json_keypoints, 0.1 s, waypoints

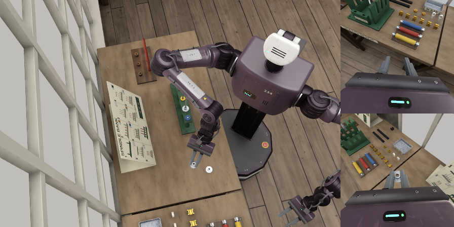R 522 -87 296, 70 9 -71, 13 -99 1, 15. L 490 384 162, 64 -29 -71, -40 -91 0, 39. Base. Camera 886 62 1744, -32 -24 -92, -55 84 -2
{"right": {"points": [438.4, -97.1, 380.6, 520.2, -69.3, 295.5, 524.8, -104.5, 295.7]}, "left": {"points": [412.7, 418.7, 247.5, 478.0, 357.2, 162.4, 502.1, 411.6, 162.3]}, "base": [0.0, 0.0, 0.000]}

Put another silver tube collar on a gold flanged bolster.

{"right": {"points": [417.5, -86.4, 396.3, 499.4, -61.7, 311.5, 502.9, -81.4, 311.5]}, "left": {"points": [412.8, 417.9, 247.7, 478.1, 356.6, 162.6, 502.2, 410.9, 162.5]}, "base": [0.4, 0.1, 0.000]}
